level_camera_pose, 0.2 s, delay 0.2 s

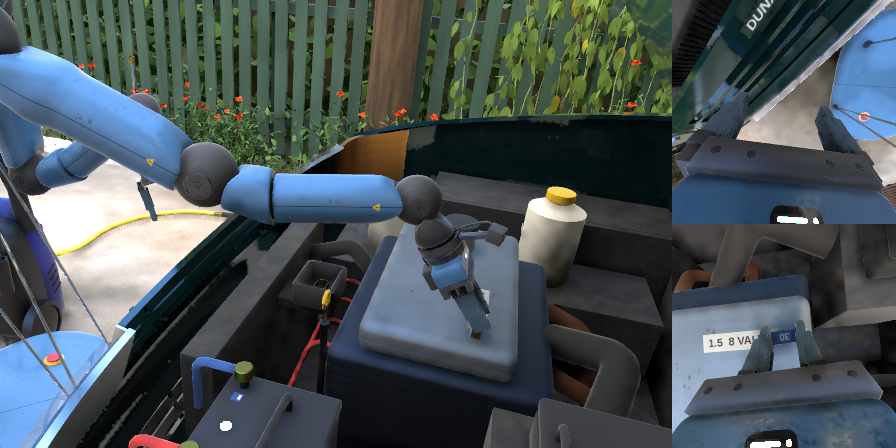R 266 522 739, 55 83 -12, -22 0 -98, 33. L -324 558 1145, 29 95 -8, -91 25 -32, 94. Camera 978, 3 45 89, 100 -7 0
R567630435555583488478500402033 L419639536529595492409525468094

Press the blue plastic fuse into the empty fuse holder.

R565623443555582487478500402000
